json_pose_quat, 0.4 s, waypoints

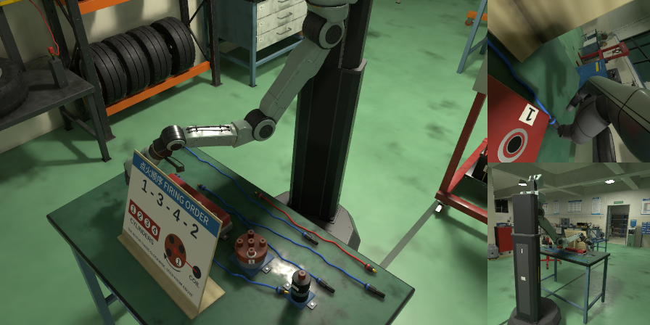R 609 -491 865, -27 -43 -86, 85 -53 0, 21, tips 19 28 149, 20 84 150, 8 52 90, -13 49 80. Base. Camera 1470 389 1920, -68 -35 -64, -45 90 -1
{"arm": {"position": [0.609, -0.491, 0.865], "rotation": [0.126, 0.843, 0.471, -0.228], "gripper": 0.021, "thumb": [0.019, 0.028, 0.149], "index": [0.020, 0.084, 0.150], "middle": [0.008, 0.052, 0.090], "ring": [-0.013, 0.049, 0.080]}, "base": [0.000, 0.000, 0.000]}

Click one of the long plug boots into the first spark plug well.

{"arm": {"position": [0.603, -0.502, 0.834], "rotation": [0.128, 0.842, 0.474, -0.223], "gripper": 0.016, "thumb": [0.019, 0.033, 0.149], "index": [0.020, 0.083, 0.150]}}
